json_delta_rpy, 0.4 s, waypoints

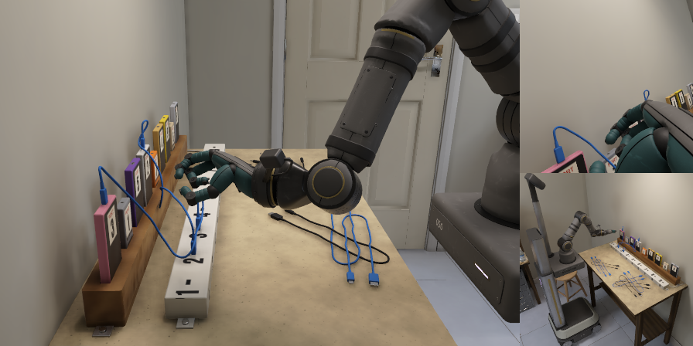R 611 82 1006, 92 18 -34, 29 -90 31, 13, tips 15 21 91, 15 57 91, 6 36 62. Base. Camera 522 713 1243, -4 -94 -33, -100 4 1

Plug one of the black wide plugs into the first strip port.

{"arm": {"position": {"x": -65.7, "y": -47.5, "z": -15.9}, "rotation": {"roll": -23.5, "pitch": 12.9, "yaw": 17.6}, "grip": 0.17, "thumb": {"thumb_x": 0.4, "thumb_y": 0.0, "thumb_z": -0.2}, "index": {"index_x": 0.0, "index_y": 0.1, "index_z": 0.0}, "middle": {"middle_x": 0.0, "middle_y": 0.0, "middle_z": 0.2}}, "base": {"forward": 0.0, "left": 0.2, "turn_left": 0.0}}
